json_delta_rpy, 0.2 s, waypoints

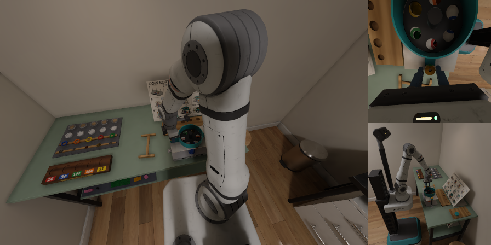R 384 154 147, 0 0 -100, -97 -23 0, 32. Base. Camera -1 139 748, 63 -9 -77, -14 -99 0

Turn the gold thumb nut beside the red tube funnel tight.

{"arm": {"position": {"x": 0.2, "y": -0.2, "z": -0.2}, "rotation": {"roll": 0.0, "pitch": 0.0, "yaw": 27.9}}}
